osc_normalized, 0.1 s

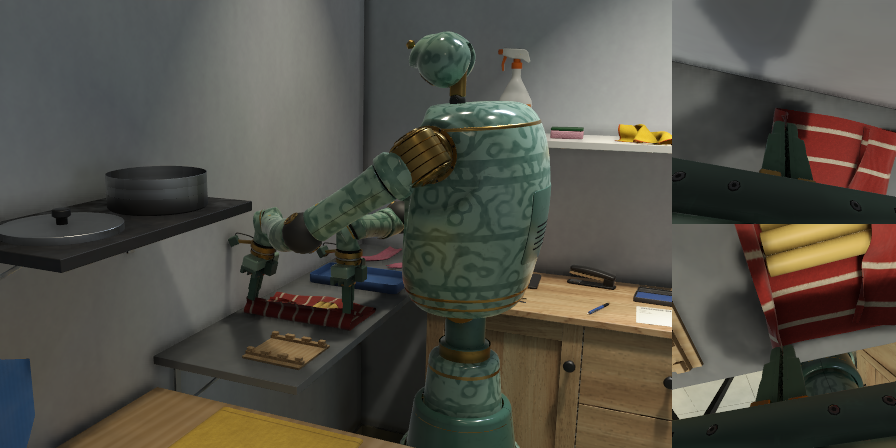R 284 74 58, 1 -1 -100, 0 -100 1, 2. L 563 81 55, 26 0 -96, 0 -100 0, 2. Base. Camera -454 1641 652, 43 -88 -21, -90 -44 0

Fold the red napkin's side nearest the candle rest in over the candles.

[0.001, -0.068, -0.056, 0.000, 0.000, 0.000, 1.00, -0.008, -0.059, -0.048, 0.000, 0.000, 0.000, 1.00, 0.000, 0.000, 0.000]
